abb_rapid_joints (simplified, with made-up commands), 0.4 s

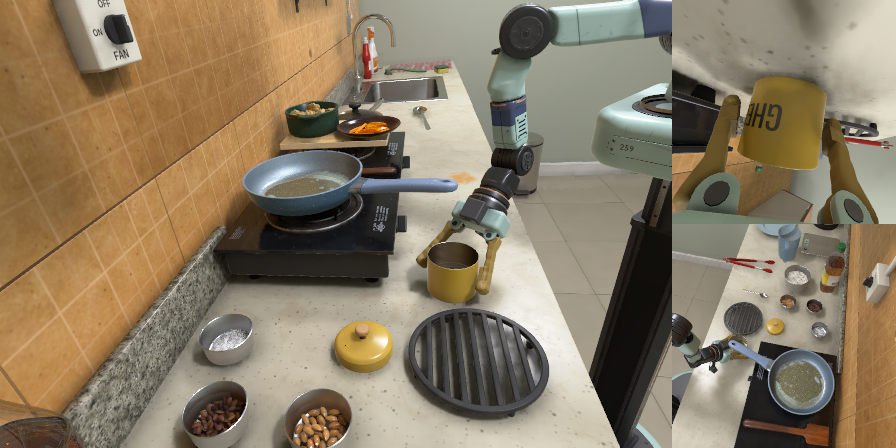R joints 54 79 111 -55 -55 -10, 357 -155 885, 76 10 -64, -13 99 0, 100. Torso joints 859. Camera 796 212 1310, -46 -74 -49, -82 57 -10
MoveAbsJ [54.3,78.7,110.6,-55.5,-54.8,-9.8], v10, fine, tool0;
g_MoveTo 100.0;
Set_torso [859.1];

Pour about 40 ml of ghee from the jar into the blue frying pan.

MoveAbsJ [54.3,78.8,110.4,-55.5,-54.8,-9.8], v10, fine, tool0;
g_MoveTo 67.8;
